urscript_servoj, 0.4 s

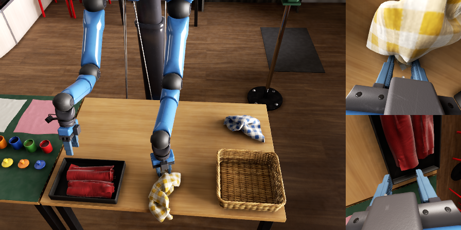R joints -8 45 70 0 -97 -89, 726 -123 140, 29 4 -96, 95 12 29, 52. L joints 5 46 47 0 -93 22, 683 266 17, 0 1 -100, 44 -90 -1, 38. Torso joints 603. Base. Camera 1403 510 1156, -67 -18 -72, -22 97 -3
servoj([-0.1443, 0.7812, 1.2149, -0.0050, -1.6963, -1.5489]) # right
rq_move(115) # right
servoj([0.0811, 0.8026, 0.8182, -0.0062, -1.6240, 0.3761]) # left
rq_move(153) # left
set_torso([0.603])
set_base([0.000, 0.000, 0.0000])

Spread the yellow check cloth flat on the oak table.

servoj([0.0813, 0.8075, 0.7979, -0.0062, -1.6066, 0.3761]) # left
set_base([0.000, 0.000, -0.0001])
